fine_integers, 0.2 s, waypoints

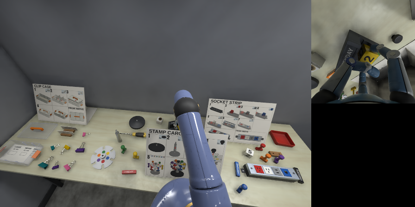R 604 49 66, -16 -8 -98, -92 -34 18, 45, tips 0 28 102, 27 13 148, -29 14 149. Base. Camera 22 161 821, 72 8 -69, 11 -99 0
60377,4850,6630,24469,-16997,-1253,4471,0,2824,10242,2735,1338,14850,-2916,1405,14870,0,0,0

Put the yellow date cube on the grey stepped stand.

60374,4849,6622,24468,-16991,-1250,5641,0,2809,10172,3552,1839,14755,-3743,1914,14825,8,19,1
